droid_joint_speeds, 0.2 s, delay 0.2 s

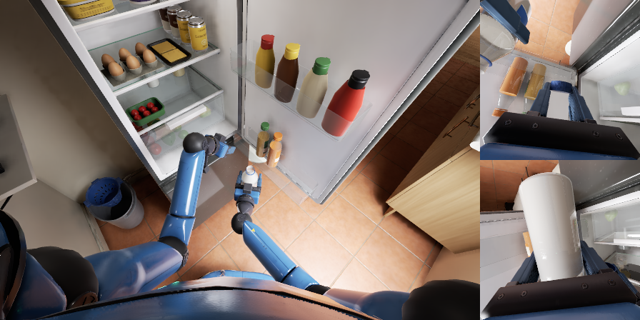R joints -43 -1 81 -84 -48 93, 543 -6 50, 98 -10 -20, 10 100 0, 72. L joints -6 12 105 17 -78 -24, 617 94 146, 57 -35 -74, 53 85 0, 36. Torso joints 644. Camera 102 5 801, 57 4 -82, 7 -100 0

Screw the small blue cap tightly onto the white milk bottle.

[0.06, 0.22, -0.62, -0.71, 0.33, 0.74, 0.34, -0.20, -0.17, 0.05, 0.07, 0.00, -0.21, 0.99, 0.000]
